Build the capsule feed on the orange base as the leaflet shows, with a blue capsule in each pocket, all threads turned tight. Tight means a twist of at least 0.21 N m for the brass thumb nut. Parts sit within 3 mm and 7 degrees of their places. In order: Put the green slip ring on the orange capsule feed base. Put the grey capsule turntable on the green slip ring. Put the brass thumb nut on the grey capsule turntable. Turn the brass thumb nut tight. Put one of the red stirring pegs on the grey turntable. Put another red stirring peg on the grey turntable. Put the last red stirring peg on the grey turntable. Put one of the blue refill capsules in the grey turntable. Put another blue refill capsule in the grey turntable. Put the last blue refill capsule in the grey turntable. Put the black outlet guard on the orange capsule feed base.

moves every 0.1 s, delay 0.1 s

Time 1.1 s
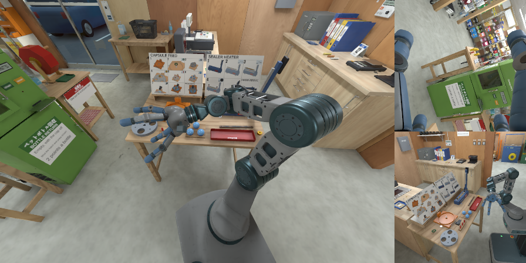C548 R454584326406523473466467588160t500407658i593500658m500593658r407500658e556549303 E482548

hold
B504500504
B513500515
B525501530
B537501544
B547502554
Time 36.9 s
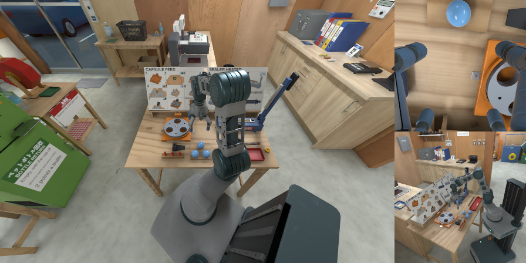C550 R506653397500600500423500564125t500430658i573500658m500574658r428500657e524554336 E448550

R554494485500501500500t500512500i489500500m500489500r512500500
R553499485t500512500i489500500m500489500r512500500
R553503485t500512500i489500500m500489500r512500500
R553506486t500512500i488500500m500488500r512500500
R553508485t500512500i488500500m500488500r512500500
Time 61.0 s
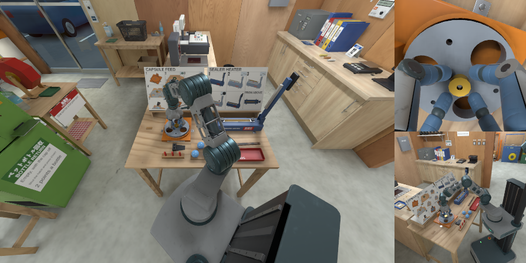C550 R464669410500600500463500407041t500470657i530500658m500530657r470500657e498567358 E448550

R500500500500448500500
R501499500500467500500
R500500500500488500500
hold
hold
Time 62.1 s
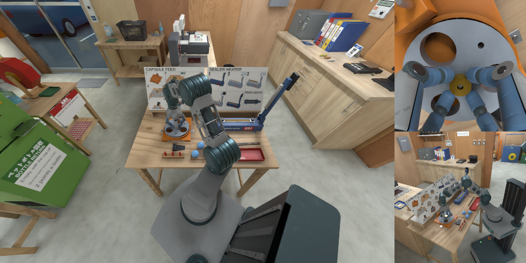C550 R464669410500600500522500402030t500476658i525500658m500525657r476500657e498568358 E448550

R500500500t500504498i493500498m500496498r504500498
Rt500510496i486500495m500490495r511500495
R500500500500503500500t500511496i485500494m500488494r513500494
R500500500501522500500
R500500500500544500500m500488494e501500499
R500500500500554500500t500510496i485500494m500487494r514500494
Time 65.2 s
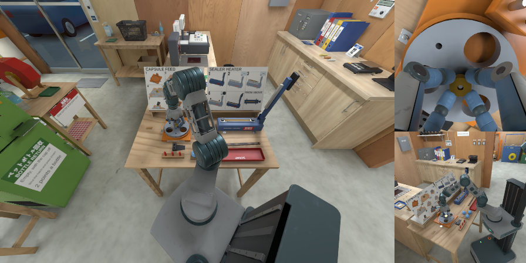C550 R464670410500600500595500468026t500477657i523500657m500523657r478500657e492562359 E448550

R500499500500533500500m498483492
Ri482499491m498483492
Rm498483492r517499492
R500499500500500500500i482499491m498483492r517499492
Rt500511495i482499491m498483492r517499492
Rt500509497i486500494m499487494r513499494
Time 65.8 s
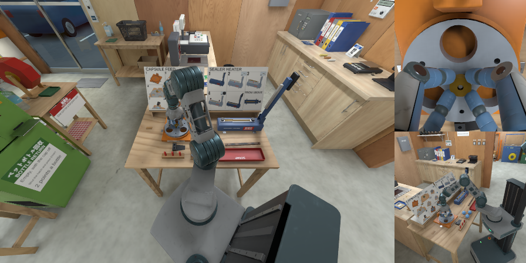C550 R464670410500600500568500427026t500477657i523500657m500523657r478500657e491561359 E448550

Rt500503499i495500498m500496498r505500498
Rt500499500i501500500m500501500r499500500
Rt500497500i503500500m500503500r497500500
R500499500t500496500i504500500m500504500r496500500
hold
Rt500497500i503500500r497500500
Rm500502500
R500500500500496499500r498500500
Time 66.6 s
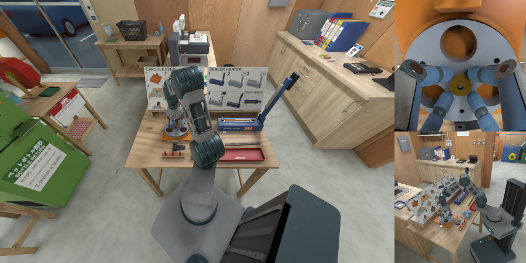C550 R464669410499600500568500427037t500472657i528500658m500528657r472500657e491561358 E448550

R500500500500477499500t500499500
R500500500500457500500e505503500
R500500500500447500500
R501500500500444500500
R499500500500444500500
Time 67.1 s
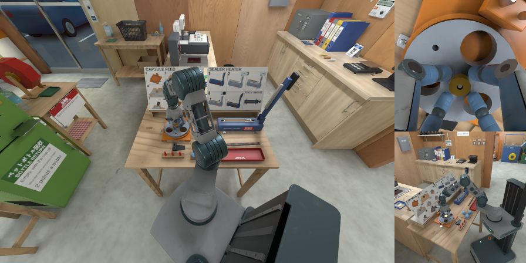C550 R464669410500600500598500480039t500471657i529500658m500529657r471500657e492562359 E448550

R500500499500444500500
R501500500500444500500e506504500
R500500500500444500500
R500500500499444500500
R499500500499444500500
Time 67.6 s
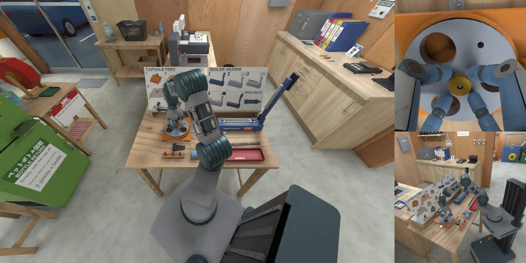C550 R464670410500600500567499574039t500471657i529500658m500529657r471500657e494564358 E448550

R500500500500445500500
R501500500500445501500
R500500500500444500500
R499500500500444500500e504505499
R499500500500444500500
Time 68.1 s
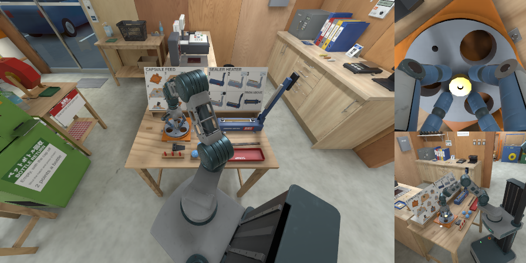C550 R464670410500600500471500596039t500471657i529500658m500529657r471500657e495564358 E448550

R501500500500444500500
R500500500500444500500
R500500500500445500500
R500500500500445500500
R500500500500444500500
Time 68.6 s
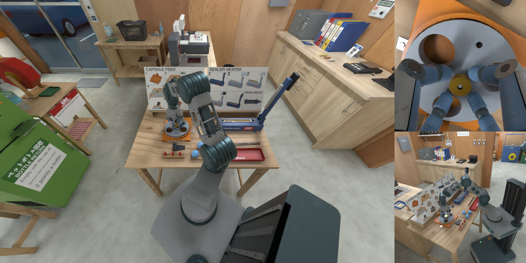C550 R464669410500600500403500525039t500471657i529500658m500529657r471500657e496566358 E448550

R500500500500444500500e503504499
R500500499501444500500
R500499499501444500500
R499499500500444500500
R500500501500445500500
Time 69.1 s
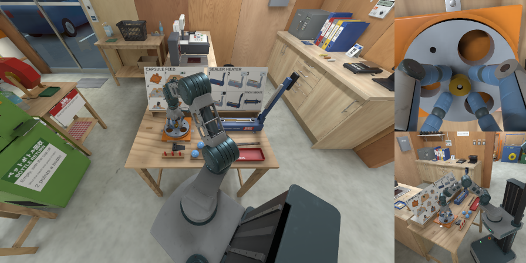C550 R464669410500600500429500429039t500471657i529500658m500529657r471500657e497567358 E448550

R501501500500445500500
R500500499500444500500e502503499
R500500500501448500500
R500500500501467500500
R500500500500488500500
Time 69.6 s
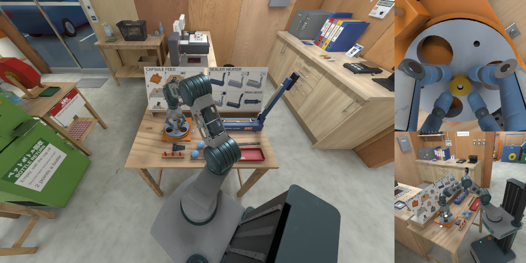C550 R464670410500600500518500402039t500471657i529500658m500529657r471500657e498568358 E448550

R499499500500498500500
hold
R500500500t500505500i495500500m500496500r505500500
hold
Rt500505500i495500500
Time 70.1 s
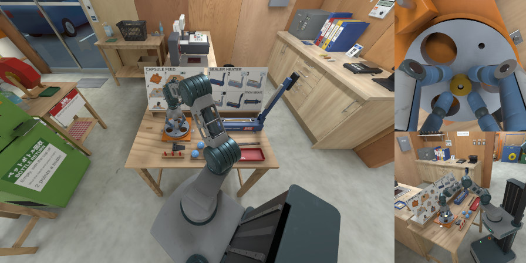C550 R464669410500600500522500403035t500473658i527500658m500527657r473500657e498568357 E448550

Rt500505500i495500500m500496500r505500500
Rt500505500i499500500m500496500r505500500
Rt500501499i498500499m500501500r501500499
Rt500505497i491500496m500494497r507500496
Rt500509495i484500493m500487494r513500493
R500500500500504500500t500511495i483500492m500484493r516500493
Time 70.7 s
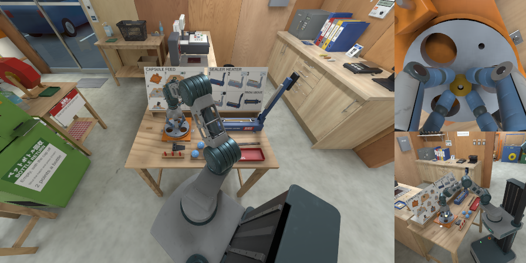C550 R464670410500600500522500402028t500477657i524500658m500524657r477500657e498568357 E448550

R500499500500523500500
R500499500500543500500i483500492
R500499500500554500500t500511495i482500491m500484492r516500492e500500500
R500499499500556500500r517500492
R500499499500556500500
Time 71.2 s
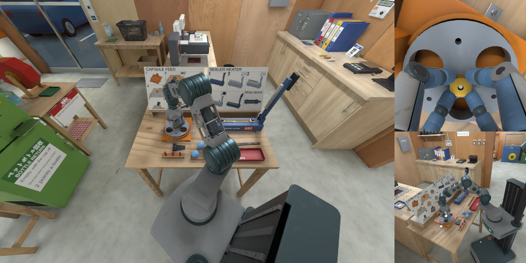C550 R464670410500600500460500408027t500478657i523500657m500523657r477500657e498567358 E448550

R500499500500556500500
R500499500500556500500
R499499500500556500500e498500501
R499499500500556500500
R499499500500556500500
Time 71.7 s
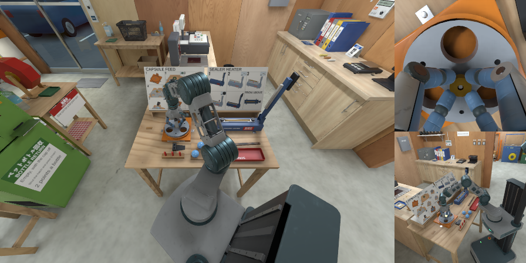C550 R464670410500600500401500487026t500478657i523500657m500523656r477500657e497566358 E448550

R499499500500556500500
R499499500500555500500
R500499500500555501500e501500501
R500499500500556501500
R500499500500556500500
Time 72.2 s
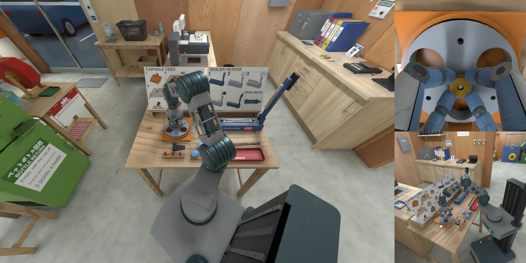C550 R464670410500600500437500578026t500478657i523500657m500523656r477500657e496565358 E448550

R499499500500556500500
R499499500500556500500
R500499500500556500500
R500499500500556500500e500499500
R500499500500556500500
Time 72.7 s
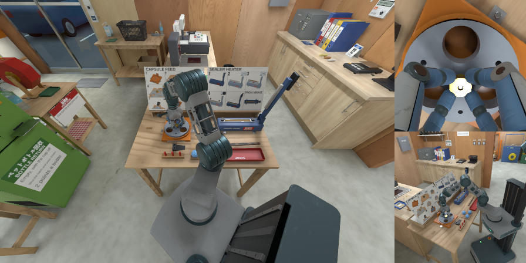C550 R464670409500600500534500594026t500478657i523500657m500523656r477500657e494564359 E448550

R500499500500556500500
R500500500500556500500
R500499500501556500500
R500499500501556500500e499498499
R500499500500556500500
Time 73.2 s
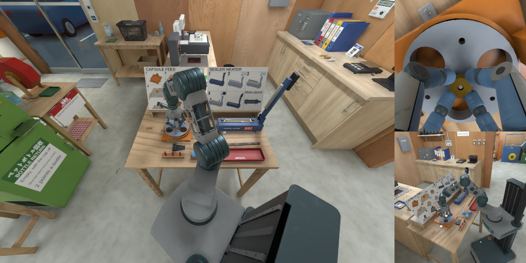C550 R464670410500600500598500519026t500478657i523500657m500523656r477500657e493563359 E448550

R500499500500555500500
R500500500500556500500
R500499500500552500500
R500499500500533500500
hold
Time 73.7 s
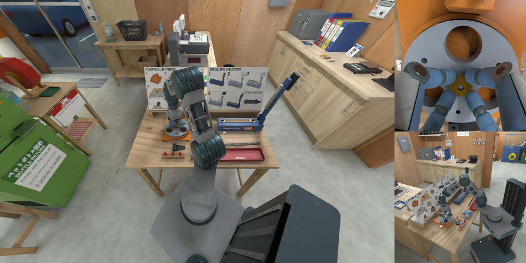C550 R464670410500600500571500430026t500478657i523500657m500523656r477500657e491562359 E448550

R500499500500502500500
hold
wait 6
R500498500t500505498i491500496m500492496r509500496
Rt500499500i501500500m500501500r500500501
Rt500498500i502500500m500502500r498500500
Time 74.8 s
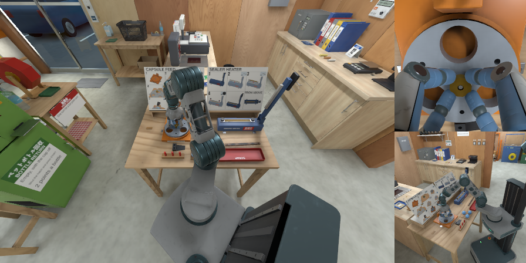C550 R464670410500600500568500427027t500478657i523500657m500524657r477500657e491561359 E448550

Rt500496500i504500500m500504500r496500500
Rr496500499
Rt500497500
Rt500498500i503500500r498500500
Rt500498500r498500500
R500500499500488500500m500501500
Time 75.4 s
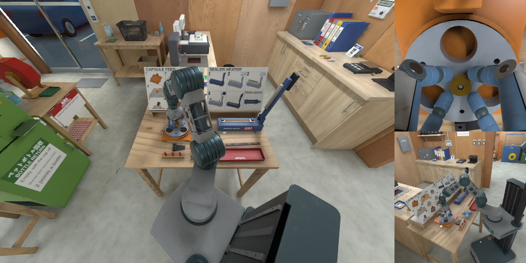C550 R464670410500600500568500427037t500472657i528500657m500528657r472500657e491561359 E448550

R500500499500467500500e504503499
R500500500500452500500t500499501m500501501
R501500500500447500500
R500500500500447500500
R500500500500447500500
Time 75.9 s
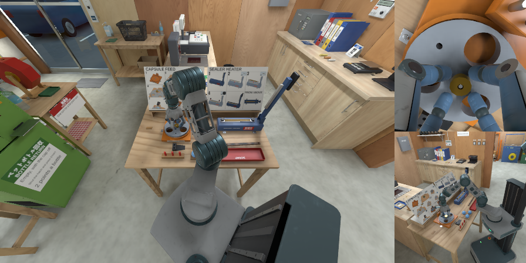C550 R464669410500600500599500488040t500471658i529500657m500529657r471500657e493562359 E448550

R500499500500446500500
R500499500500446500500e505504500
R500500500500447500500
R501501500500447500500
R500500501500447501500
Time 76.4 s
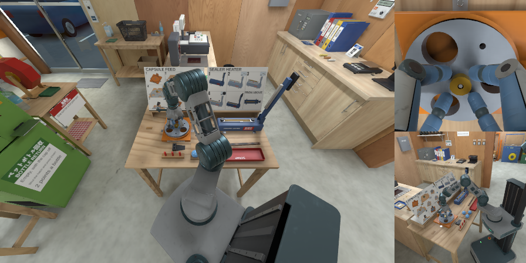C550 R464669410500600500565500576040t500471658i529500657m500529658r471500657e494564359 E448550

R499500500500446500500
R500500500500446500500
R500500500500447500500
R500500500500447500500e504504499
R500500500500446500500
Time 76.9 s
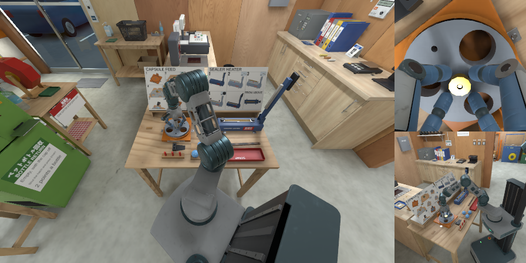C550 R464669410500600500472500596040t500471658i529500657m500529658r471500657e495564358 E448550

R500500500500446500500
R500500500500447500500
R500500499500447500500
R500499499500447500500
R500500500500447500500e503504499
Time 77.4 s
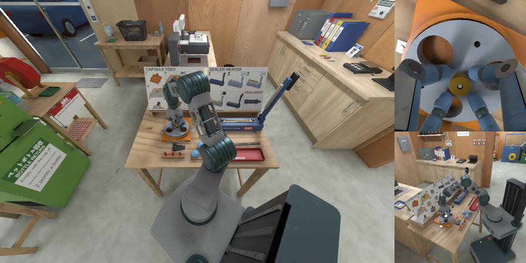C550 R464669410500600500404500530040t500471658i529500657m500529658r471500657e496565358 E448550

R500500500500446500500
R500500500500446500500
R499499500501447500500
R500500500501447500500
R501500500500447500500
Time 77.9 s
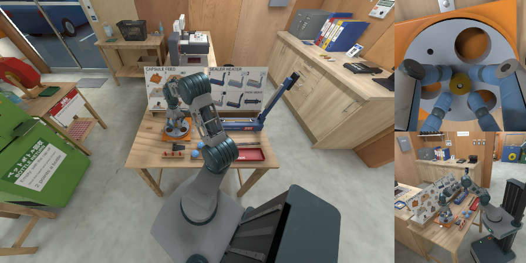C550 R464669410500600500423500437040t500471658i529500657m500529658r471500657e497566358 E448550

R500500500500458500500e502504500
R499500500500479500500
hold
R500500500
hold
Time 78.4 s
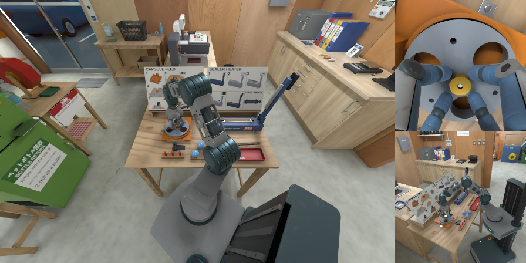C550 R464669410500600500461500408040t500471658i529500657m500529658r471500657e498568358 E448550

hold
hold
R500501500
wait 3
Rt500506500i495500500m500495500r504500501
hold
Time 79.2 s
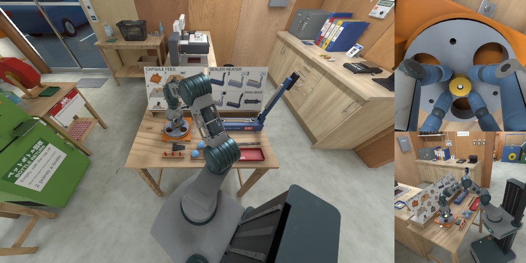C550 R464669410500600500460500408040t500471658i529500657m500529658r471500657e498568358 E448550

Rt500506500i495500500m500495500r504500500
Rt500506500i495500500m500495500r506500500
Rt500501499i495500500m500495500r506500500
Ri500500499m500499500
Rt500511495i487500494m500487494r512500494
